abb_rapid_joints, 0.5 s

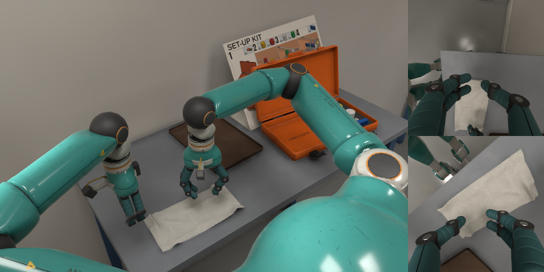R joints 130 47 -70 111 107 -94 42, 407 -7 74, -1 1 -100, 62 79 0, 36, tips 0 -27 146, 12 26 147, -12 26 146. L joints 144 80 -89 118 -64 90 64, 434 186 109, 1 0 -100, 100 -7 1, 16, tips 0 17 145, 12 -16 147, -12 -16 146. Torso joints 329. Base. Camera -138 377 744, 65 -47 -60, -62 -79 -5
T_ROB_R: MoveAbsJ [129.8,47.1,-70.1,111.1,107.0,-94.4,42.4], vmax, fine, tool0;
T_ROB_R: g_MoveTo 36.0;
T_ROB_R: Set_thumb [0.0,-27.2,145.7];
T_ROB_R: Set_index [11.5,25.9,146.6];
T_ROB_R: Set_middle [-11.5,26.1,146.4];
T_ROB_L: MoveAbsJ [143.8,80.0,-89.3,118.4,-64.0,89.9,63.9], vmax, fine, tool0;
T_ROB_L: g_MoveTo 16.4;
T_ROB_L: Set_thumb [0.0,17.3,145.1];
T_ROB_L: Set_index [11.5,-16.5,146.6];
T_ROB_L: Set_middle [-11.5,-16.0,146.4];
Set_torso [329.4];
Set_base [0.0,0.0,0.0];

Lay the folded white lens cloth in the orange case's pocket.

T_ROB_R: MoveAbsJ [129.1,39.9,-67.7,101.1,104.1,-98.4,7.1], vmax, fine, tool0;
T_ROB_R: Set_thumb [0.0,-26.8,145.6];
T_ROB_R: Set_index [11.5,26.4,146.7];
T_ROB_R: Set_middle [-11.5,26.5,146.5];
T_ROB_L: MoveAbsJ [143.8,80.0,-89.3,118.5,-64.0,89.9,64.0], vmax, fine, tool0;
T_ROB_L: g_MoveTo 16.5;
T_ROB_L: Set_thumb [0.0,17.0,145.1];
T_ROB_L: Set_middle [-11.5,-15.7,146.2];
